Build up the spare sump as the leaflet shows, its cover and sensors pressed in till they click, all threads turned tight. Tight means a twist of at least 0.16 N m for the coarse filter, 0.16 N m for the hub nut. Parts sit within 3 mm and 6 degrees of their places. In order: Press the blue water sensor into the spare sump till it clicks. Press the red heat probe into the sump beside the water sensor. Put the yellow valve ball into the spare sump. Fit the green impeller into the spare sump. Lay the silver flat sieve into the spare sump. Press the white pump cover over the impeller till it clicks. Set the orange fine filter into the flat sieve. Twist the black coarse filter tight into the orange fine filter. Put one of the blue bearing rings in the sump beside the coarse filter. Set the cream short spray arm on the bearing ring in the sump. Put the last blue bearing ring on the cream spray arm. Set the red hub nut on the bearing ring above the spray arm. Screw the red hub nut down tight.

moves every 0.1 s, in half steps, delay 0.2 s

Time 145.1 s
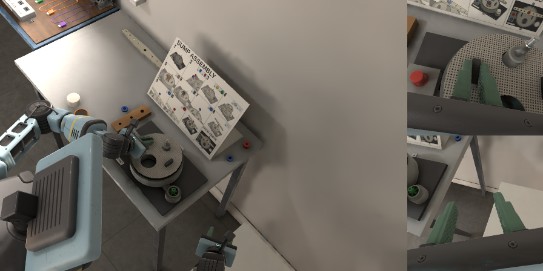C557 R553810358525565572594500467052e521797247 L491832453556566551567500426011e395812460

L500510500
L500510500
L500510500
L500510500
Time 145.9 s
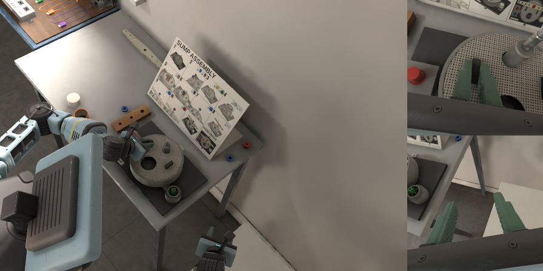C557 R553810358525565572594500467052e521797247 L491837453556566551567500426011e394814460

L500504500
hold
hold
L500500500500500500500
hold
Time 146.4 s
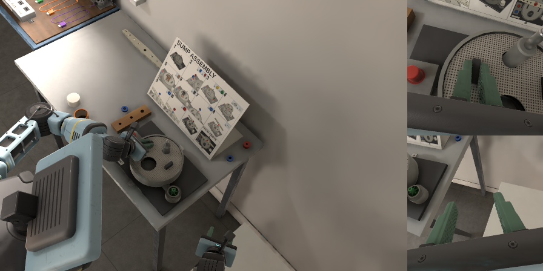C557 R553810358525565572594500467052e521797247 L491837453555567550567500426011e394814460

hold
hold
L500500500500500500514
hold
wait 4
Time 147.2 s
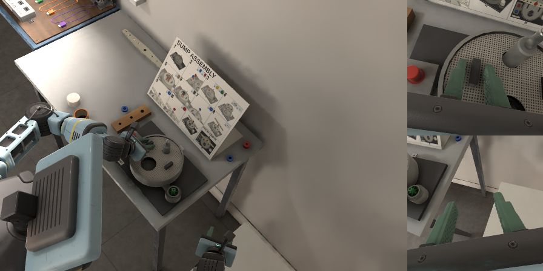C557 R553810358525565572594499467052e521797247 L491837453555567550567500426025e394814460

L500482500502500498500
L494464503504500498500
L467450517
L439450534500502498500
L420464548
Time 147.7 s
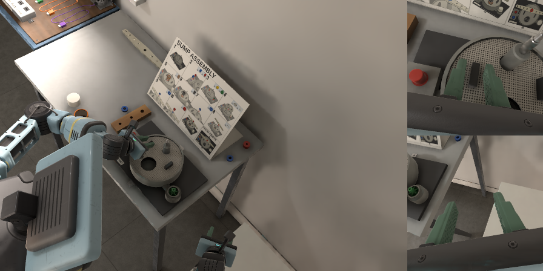C557 R553810358525565572594500467052e521797247 L489831454556565551567500426025e392812461

L410480553500500500540
L407494555502498500540e389484516
L405500557500498500540
L405504555500500502532
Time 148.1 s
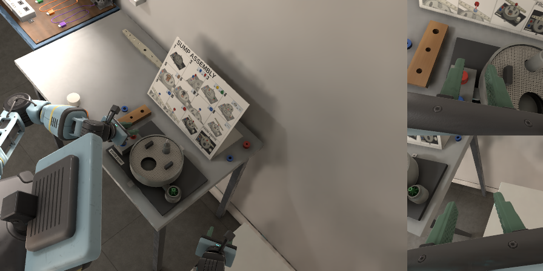C557 R553810358525565572594500467052e521797247 L470826465557564551567500426044e370808466

L405506555500500502500
L405506555500498502500
L405508555
L405508553498498500500
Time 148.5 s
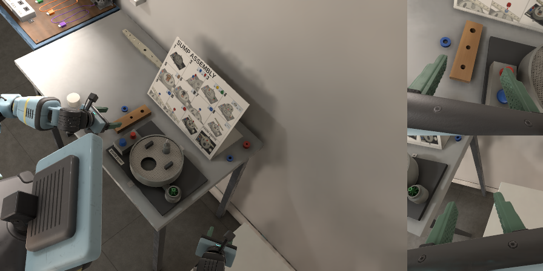C557 R553810358525565572594500467052e521797247 L450827477556565552568500426076e345805464

L404510551498498502500
L404512551500496502500
L405514553500496502500
L405520553
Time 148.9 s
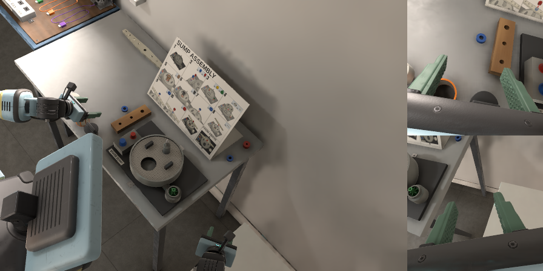C557 R553810358525565572594500467052e521797247 L429829488555566552569500428076e323798455

L406526551498498502500
L412538550498496502500e450474456
L420548550500494502500
L447548539
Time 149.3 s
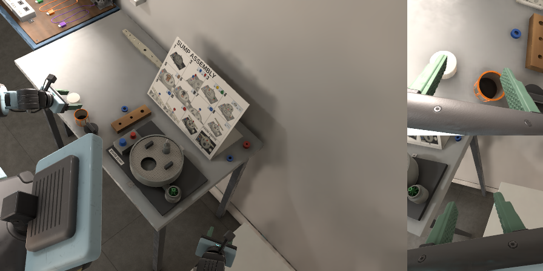C557 R553810358525565572594500467052e521797247 L409834499553567553571500429076e309790444

L468546527500496500500
L489528513
hold
L500500500
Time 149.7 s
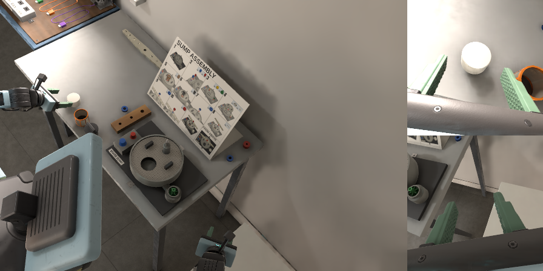C557 R553810358525565572594500467052e521797247 L401843505551566555573500431076e306789442

hold
L502502500
L511514505
L521526510
L528534519
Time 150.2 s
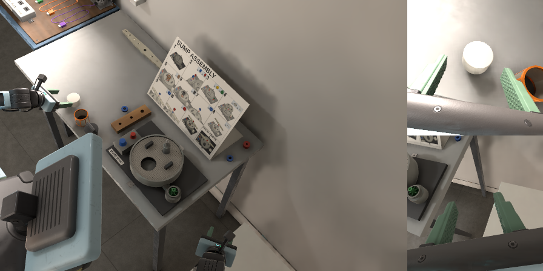C557 R553810358525565572594499467052e521797247 L402845506551566555573500432076e307790443

L530538525
L526534526498500500500
L520526520
L509514509
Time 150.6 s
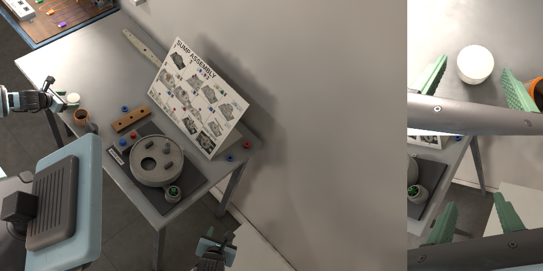C557 R553810358525565572594499467052e521797247 L408851510551567554573500431076e313795449

L502504502
hold
L500500500500500500460
L500500500500500500460
L500500500500500500460
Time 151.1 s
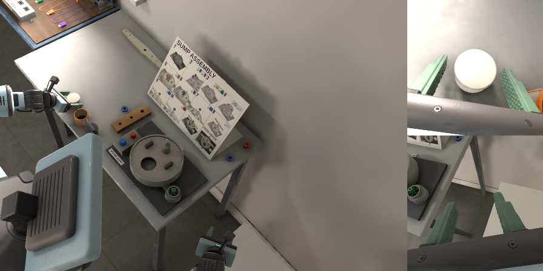C557 R553810358525565572594499467052e521797247 L409853512551567554573500431076e315796450

L500500500500500500460
L500500500500500500490
L500500500500500500490
L500500500500500500490
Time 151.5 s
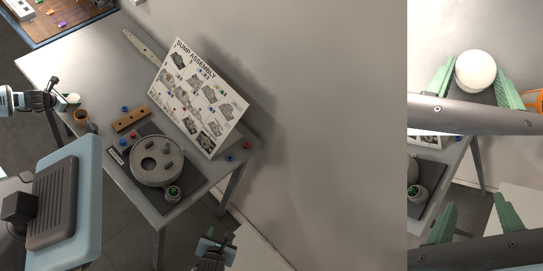C557 R553810358525565572594500467052e521797247 L409853512551567554573500431052e315796450

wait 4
L500482500
L502460498
L515436487
L529420469
L544424450500502500500
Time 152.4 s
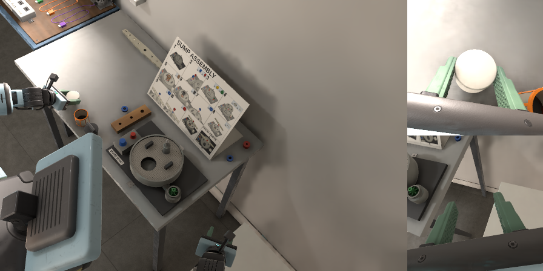C557 R553810358525565572594499467052e521797247 L410846511551567554573500431052e314795449

L554436433500504500500
L559448422500506500500
L561454418500506500500
L561460418500504500500
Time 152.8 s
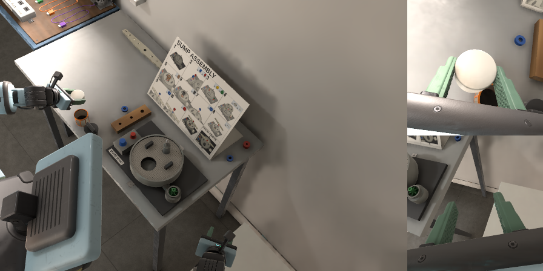C557 R553810358525565572594499467052e521797247 L421831497552567553571500429052e317795452

L562462416500504500500
L562466416500506500500e563512534
L562468416500506500500
L564470414498504500500
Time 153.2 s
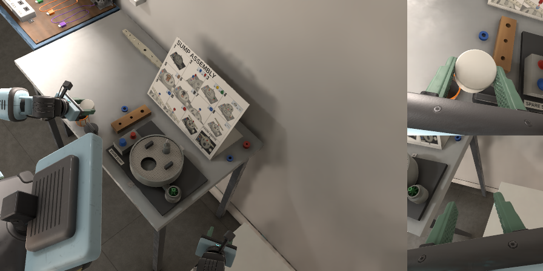C557 R553810358525565572594499467052e521796247 L434823479554567551568500427052e329799459

L564474414498504500500
L566474415500506498500e607504526
L568476413500506498500e618498519
L568478413500504500500e626496512
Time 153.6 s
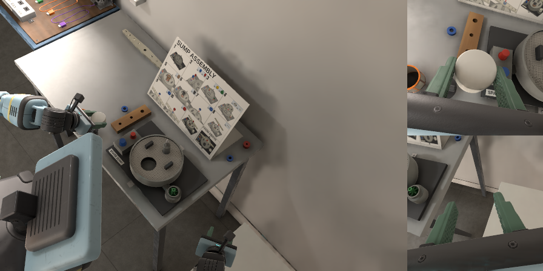C557 R553810358525565572594499467052e521797247 L448817461556567548565500424052e350801465

L570480415500504500500e629496502
L573482417500504500500e628490492
L573486419500504500500e625490480
L577490417500504498500e616472473
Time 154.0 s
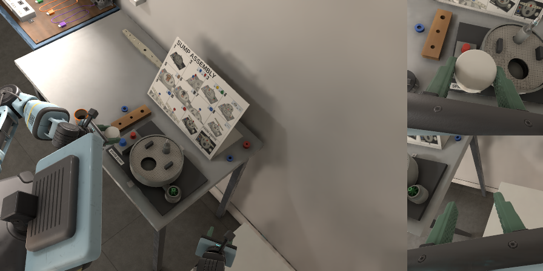C557 R553810358525565572594499467052e521797247 L465813441557567547563501422052e378800466

L577496419500504498500e604460468
L579500422e595450463
L582508428e594464453
L586516434e592486447
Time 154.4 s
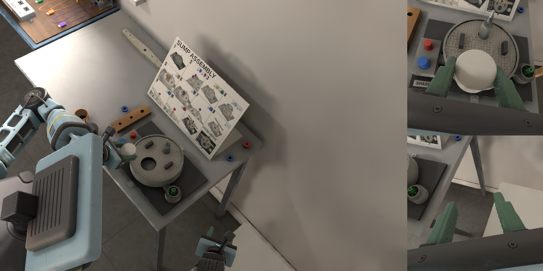C557 R553810358525565572594499467052e521797247 L479812426558567546562501421052e401792459

L587528440
L588540448500500498500
L584552458500498498500
L582564470500496500500
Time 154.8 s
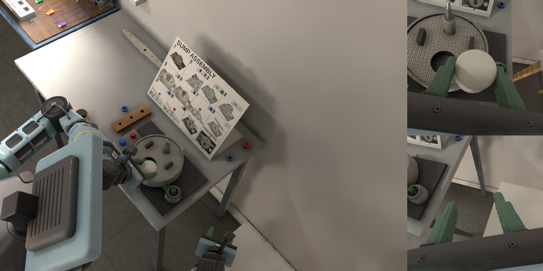C557 R553810358525565572594499467052e521797247 L498818413558567546562501421052e420792447

L577570481500494500500
L559560490
L540546496498496500500
L518524500
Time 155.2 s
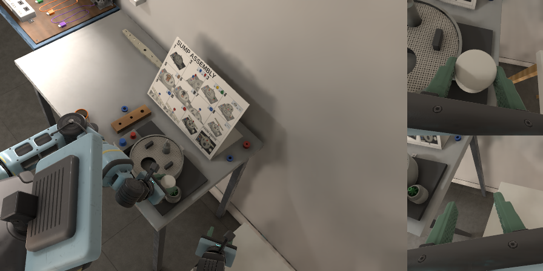C557 R553810358525565572594500467052e521797247 L515832408556567549565501424052e430799437

hold
hold
hold
L500502502
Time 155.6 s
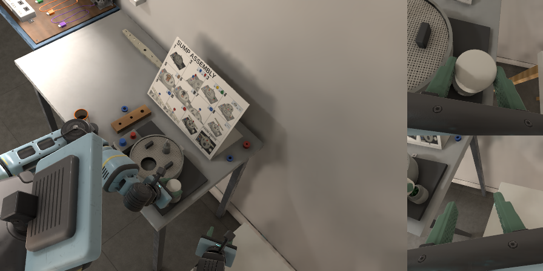C557 R553810358525565572594499467052e521797247 L516834408556567549566500425052e431800435

L500506502
L502508502
L502510504
L502510504
L500512502
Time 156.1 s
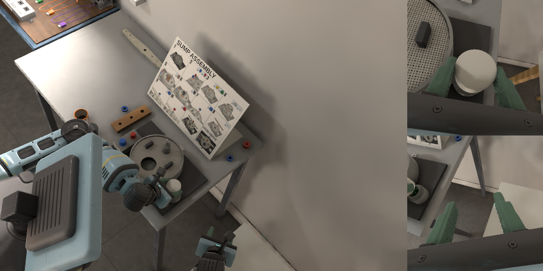C557 R553810358525565572594500467052e521797247 L516835409556567549566500425052e431801435

L500512502
L500512502
L500510500
L500510500
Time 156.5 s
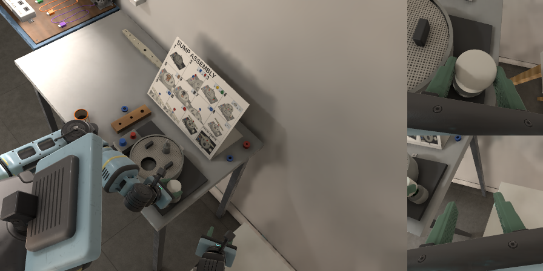C557 R553810358525565572594500467052e521797247 L516838409556567549566500425052e431803435

L500510500
L500512500
L500512500
L500510500
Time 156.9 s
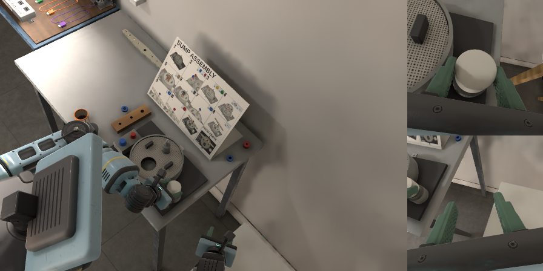C557 R553810358525565572594500467052e521797247 L516840409556567549566500425052e431804435

L500510500
L500512500
L500512500
L500510500
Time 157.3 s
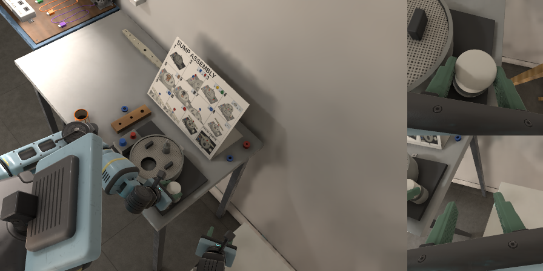C557 R553810358525565572594500467052e521797247 L516842409556567549566500425052e431805435

L500510500
hold
hold
hold
